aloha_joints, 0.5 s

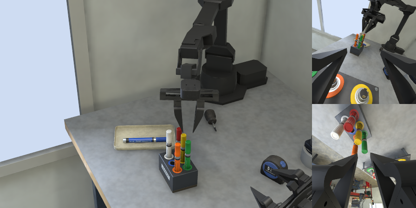R joints 46 13 83 6 62 -18, 391 -94 186, 18 34 -92, -88 47 -1, 25. L joints 23 -3 137 109 60 57, 337 169 195, 19 -97 -14, -95 -21 23, 66. Camera 897 795 966, -35 -75 -57, -90 43 -1
[0.405, -0.054, 2.387, 1.902, 1.053, 0.998, 1.00, 0.809, 0.233, 1.446, 0.111, 1.085, -0.312, 0.37]

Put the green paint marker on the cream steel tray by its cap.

[0.405, -0.054, 2.387, 1.902, 1.053, 0.998, 1.00, 0.810, 0.237, 1.447, 0.113, 1.065, -0.314, 0.37]
